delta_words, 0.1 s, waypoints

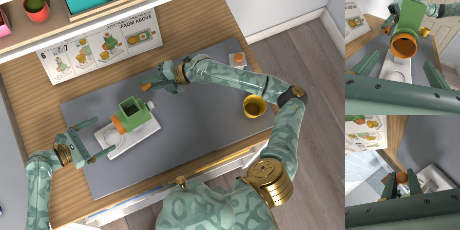R -85 1334 510, -88 47 -6, 47 82 -34, 23. L -216 1300 331, 81 26 53, 55 -1 -83, 97. Base. Camera 2292, 0 96 29, 100 0 0

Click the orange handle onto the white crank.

R right 53 down 25 near 36 tipnear 15 cw 8 close 10 L left 1 away 1 tipaway 0 B500500500
